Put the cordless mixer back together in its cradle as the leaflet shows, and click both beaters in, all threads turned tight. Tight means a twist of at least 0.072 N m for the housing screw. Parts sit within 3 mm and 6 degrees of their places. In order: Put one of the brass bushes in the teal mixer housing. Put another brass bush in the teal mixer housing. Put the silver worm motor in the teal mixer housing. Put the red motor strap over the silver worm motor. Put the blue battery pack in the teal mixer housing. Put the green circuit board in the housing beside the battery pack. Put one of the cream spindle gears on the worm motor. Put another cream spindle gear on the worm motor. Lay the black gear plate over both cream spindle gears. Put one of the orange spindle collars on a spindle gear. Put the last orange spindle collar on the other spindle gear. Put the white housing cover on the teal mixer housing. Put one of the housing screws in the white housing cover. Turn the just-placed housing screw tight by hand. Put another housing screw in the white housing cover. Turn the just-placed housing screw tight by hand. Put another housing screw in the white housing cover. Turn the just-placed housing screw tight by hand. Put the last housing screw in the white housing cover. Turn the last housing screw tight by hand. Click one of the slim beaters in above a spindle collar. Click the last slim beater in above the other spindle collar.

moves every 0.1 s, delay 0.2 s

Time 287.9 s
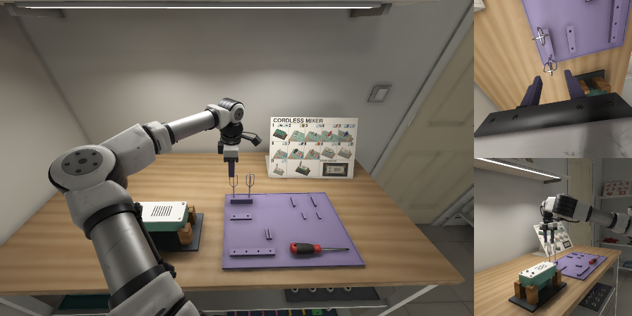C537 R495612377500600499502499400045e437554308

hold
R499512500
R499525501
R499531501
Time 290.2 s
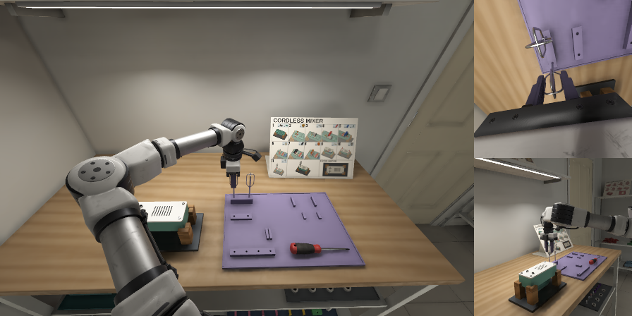C537 R495628377500600499503499400032e436561311

R499476500
R495474499
R481473494
R466472487
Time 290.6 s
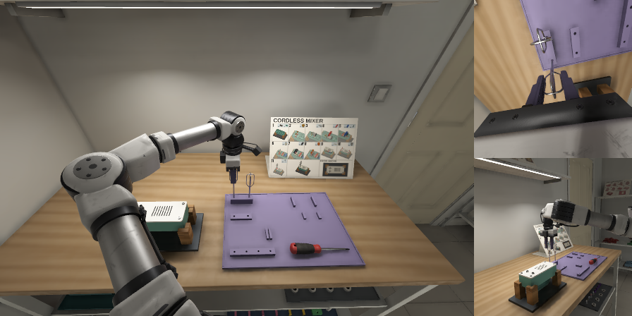C537 R494619377500600499503499400032e436557309

R453473481
R447474479
R444476479
R444477479
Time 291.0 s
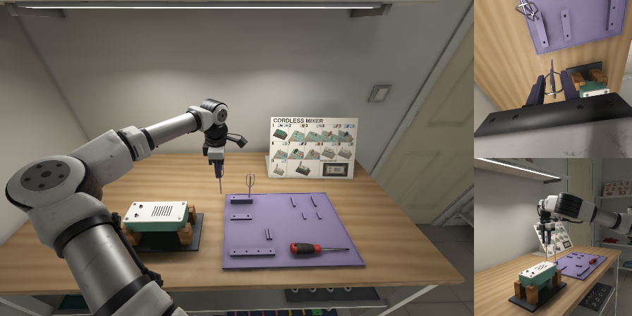C537 R480609371500600500503500400031e429553300

R443478478
R443479478
R443480478
R443481478
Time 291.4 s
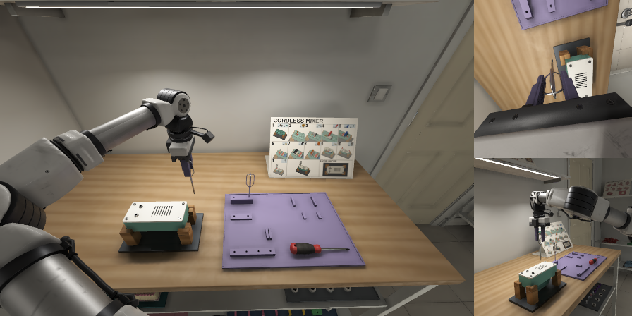C537 R456599362501600500503500400031e419550283

R442484478
R444488478
R451496481
R462504486
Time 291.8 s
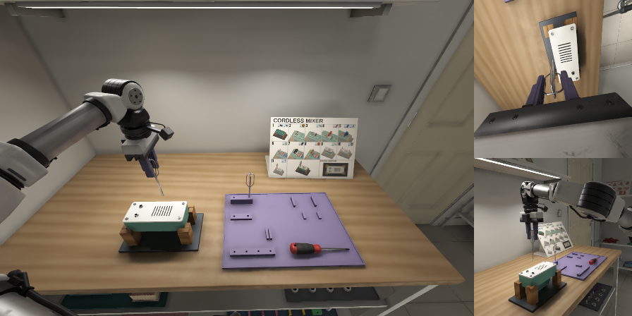C537 R431591353501600500503500400031e414549268

R477510492500501501500
R489511497
R497507499
hold
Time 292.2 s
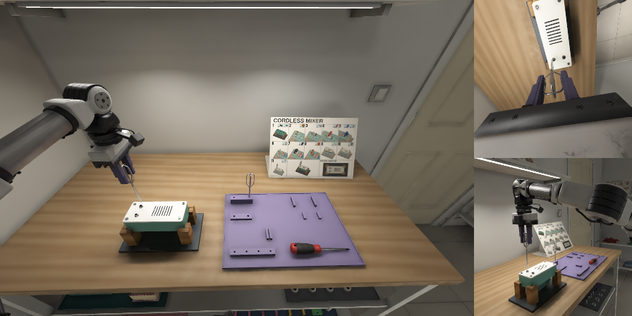C537 R418593347500600500502500400031e411552260

hold
R500500500
R500502500499500500500
R499504500497500500500
R499504500
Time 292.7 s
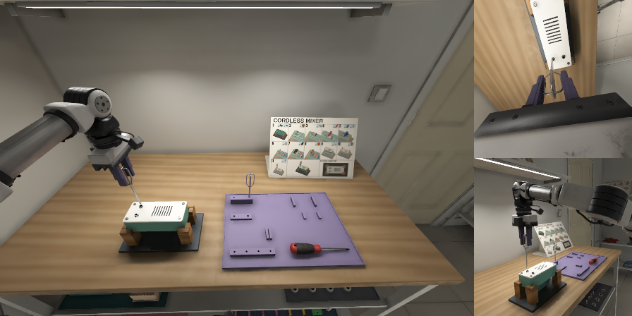C537 R417595347500600500502500400031e411553259

R499504500
R500504499
R500505500
R500505500
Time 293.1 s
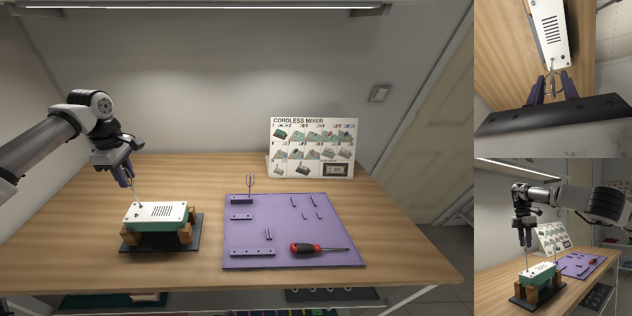C537 R417596347500600497502497400031e411553260

R500505500
R500505500
R500507500
R500508500
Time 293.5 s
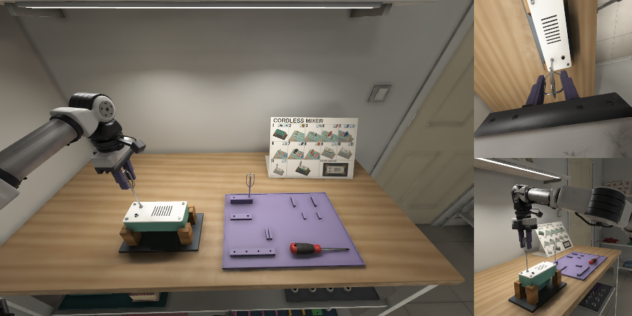C537 R417598347500600498502498400031e410554260

R500508500
R500506500
R500508500
R500510500
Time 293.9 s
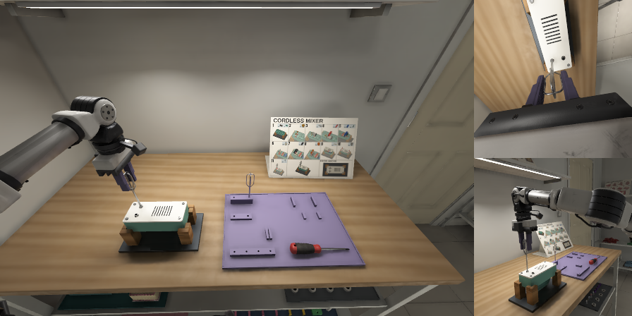C537 R417600347500600498502498400031e410555260

R500511500
hold
hold
hold
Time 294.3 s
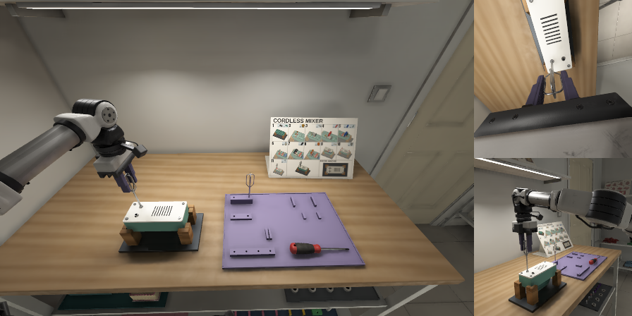C537 R417601347500600498502498400031e410556260

R500502501
R500499501
R500498500
hold
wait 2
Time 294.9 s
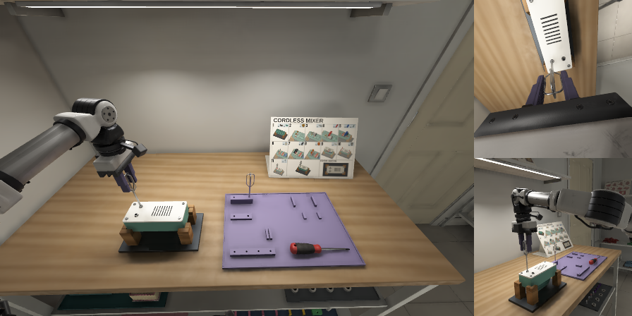C537 R417601347500600497502497400031e410555260

R500499500500500500515
hold
hold
hold
hold
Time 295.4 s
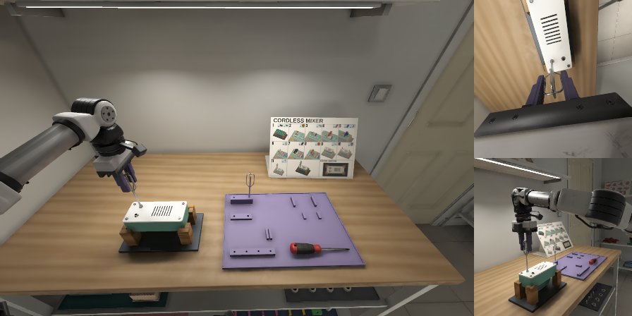C537 R417601347500600497502497400033e410555260

hold
R502500501
R511497501
R520493500
R524490500
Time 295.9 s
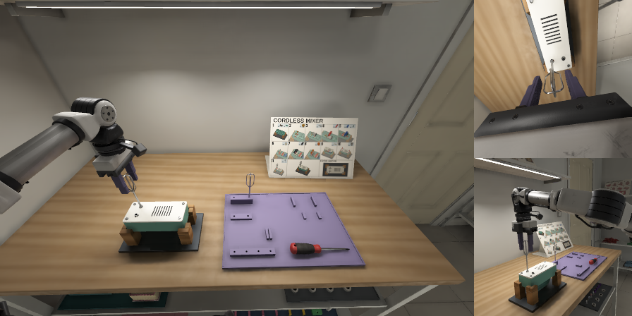C537 R418600347500600498502497400046e410555260

R523491500
R514495500
hold
R501500500
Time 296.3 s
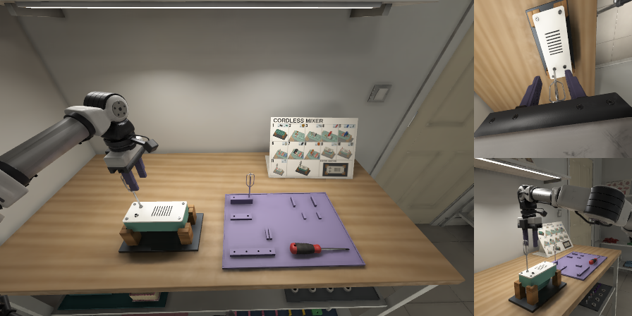C537 R427597347500600498502498400046e411552261

hold
R502499501
R510496504500496500500
R522493508500492500500
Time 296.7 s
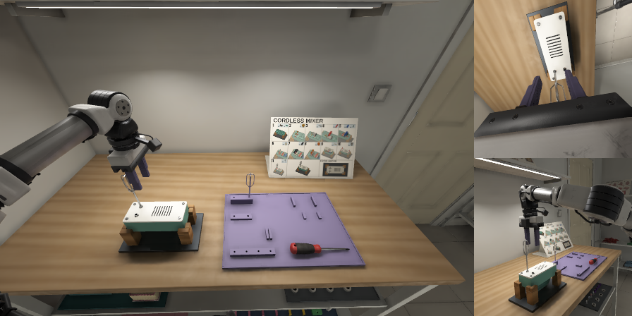C537 R428597347500600497502497400046e411552262

R540496514500484500500
R553502519501476500500
R561507522501469500500
R562509522501465500500e515499538
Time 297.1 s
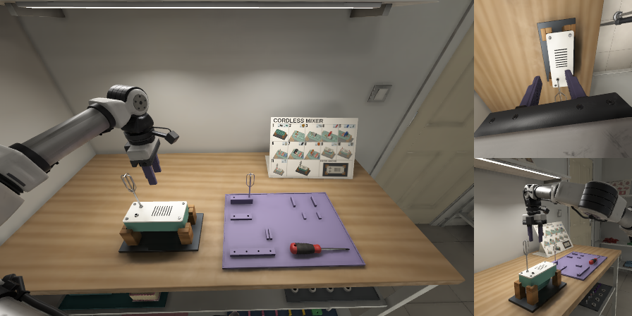C537 R443595353500600498524498403046e415548269

R561510522501463500500e517503541
R559512522501463499500e518507541
R558511521501463499500e521506541
R559511520500463500500e525504541
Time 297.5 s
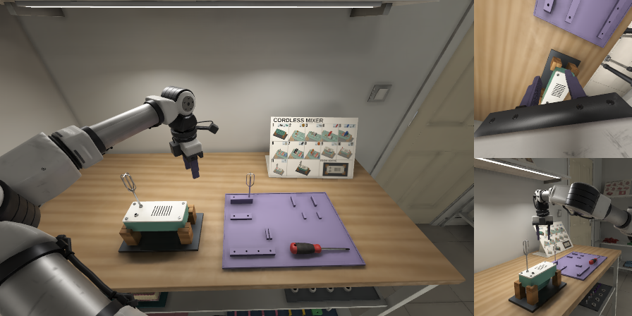C537 R466599361500600499564499423046e420547282

R560512521500463500500e529509544
R561514522501464500500e533509543
R559517521501468500500
R553517519500473500500
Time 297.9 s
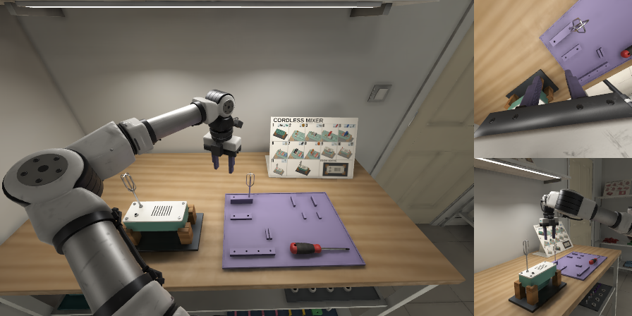C537 R490604370500600499594499467046e431550300

R538517514500482500500
R523515509501490500500
R509509504501495500500
R503503501
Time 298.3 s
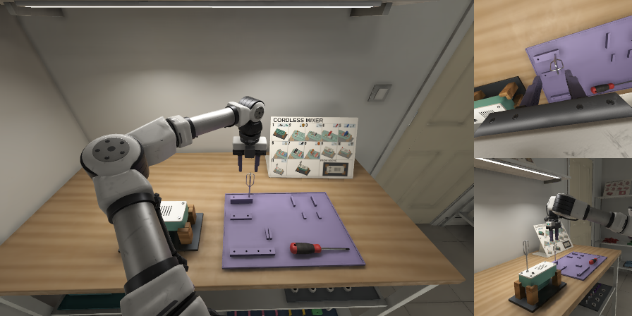C537 R510611377500600499600500500046e445551314

hold
hold
R499512500
R499524500
R499530500
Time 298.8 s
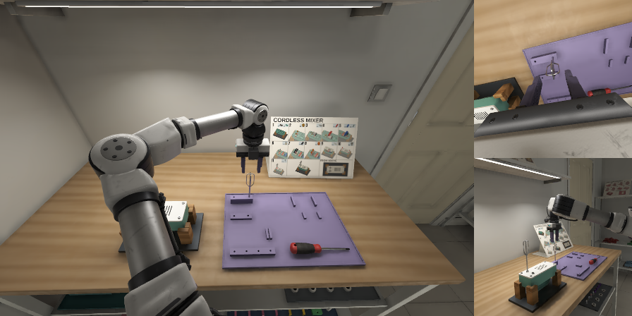C537 R512612378500600499600500503046e447552316

R500529500
R500522500
R500514500
hold
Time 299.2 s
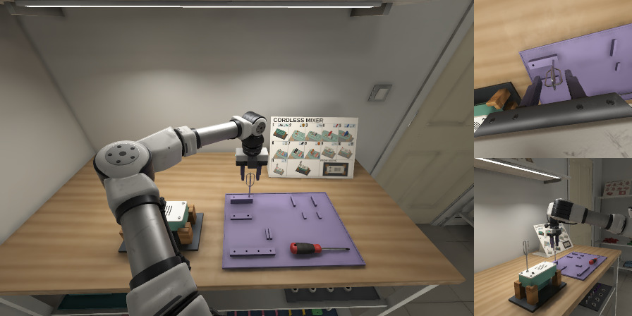C537 R511623378500600499600500503046e446557317

hold
R500500500
hold
R500500500500500500460
R500500500500500500460
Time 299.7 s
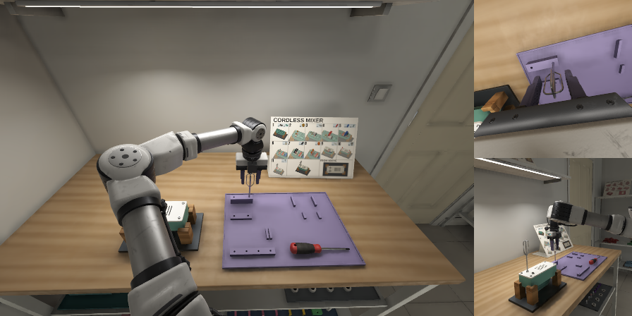C537 R512627378500600499600500503046e446559317

R500500500500500500460
R500500500500500500461
hold
hold
hold
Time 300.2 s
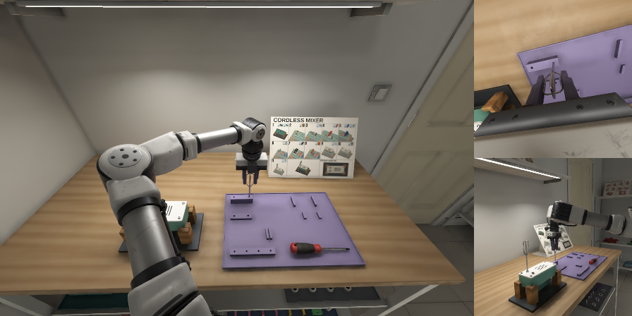C537 R511627378500600499600501503032e446559317

hold
R501491500
R501482500
R500476499
R496474495
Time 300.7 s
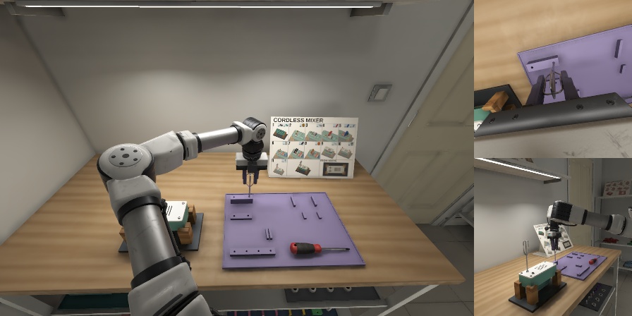C537 R511626378499600499600501503032e446558317

R484473485
R469473473
R459476464
R455478460e459503460
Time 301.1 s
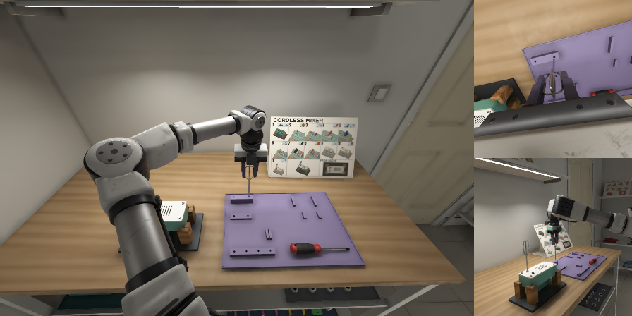C537 R507614374500600500600500503031e439551310

R453480459e459510457
R452482459
R450482461
R448481464
